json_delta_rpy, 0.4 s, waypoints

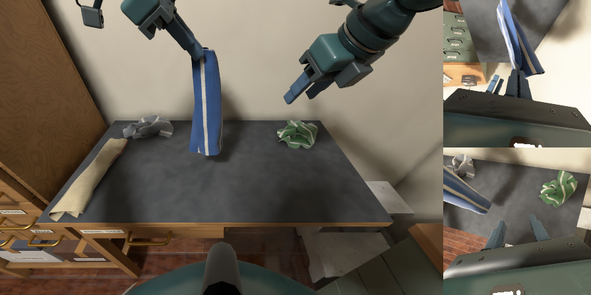R 458 -163 1125, 44 24 -87, 42 -91 -3, 50. L 479 48 1201, 27 -55 -79, 96 7 28, 3. Base. Head 0 42. Camera 113 0 1290, 74 0 -67, 0 -100 0

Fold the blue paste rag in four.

{"right": {"position": {"x": 0.5, "y": -9.3, "z": -19.9}, "rotation": {"roll": 0.0, "pitch": -3.1, "yaw": 13.8}}, "left": {"position": {"x": 5.8, "y": 3.4, "z": 19.6}, "rotation": {"roll": 6.9, "pitch": -5.7, "yaw": -0.6}, "grip": 0.03}}
